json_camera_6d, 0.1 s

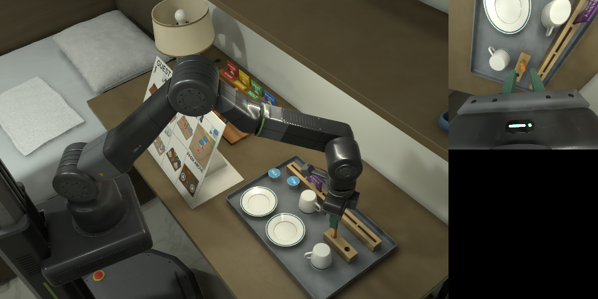R 289 177 1187, 10 69 72, 47 -67 57, 30. Base. Camera 1126, -10 -68 -72
{"arm": {"position": [0.289, 0.177, 1.187], "rotation": [-0.875, -0.283, 0.393, 0.473, -0.670, 0.571], "gripper": 0.030}, "base": [0.000, 0.000, 0.000]}

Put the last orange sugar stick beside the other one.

{"arm": {"position": [0.291, 0.191, 1.201], "rotation": [-0.875, -0.282, 0.394, 0.473, -0.672, 0.570], "gripper": 0.030}, "base": [0.000, 0.000, 0.000]}
